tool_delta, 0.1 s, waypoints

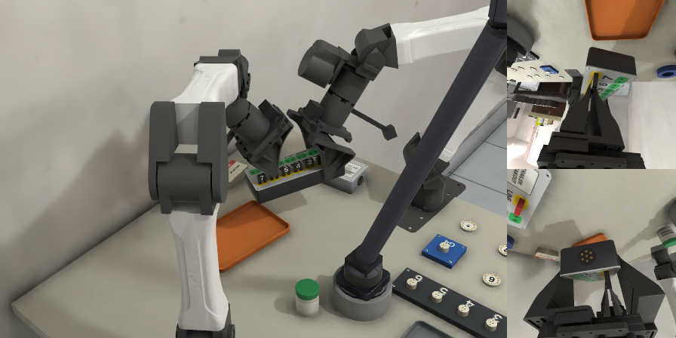R 90 729 1000, -51 84 -18, 34 0 -94, 70. L -7 697 945, 59 78 22, -35 1 94, 5. Camera 846, -3 59 81, 100 6 0

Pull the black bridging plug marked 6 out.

R500501498500500500490 L499500498500500500495
